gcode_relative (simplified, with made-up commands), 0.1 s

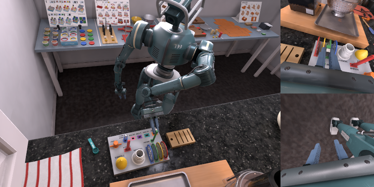R 3 -334 478, -8 26 -96, -21 94 28, 40. L 557 121 1055, 67 55 -50, 64 -77 0, 11. Base. Camera 1012 130 1814, -64 -18 -74, -39 91 12

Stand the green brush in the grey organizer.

T2 G91 G1 X-0.7 Y-1.3 Z-1.2 A0.0 B0.0 C0.0 S6.9
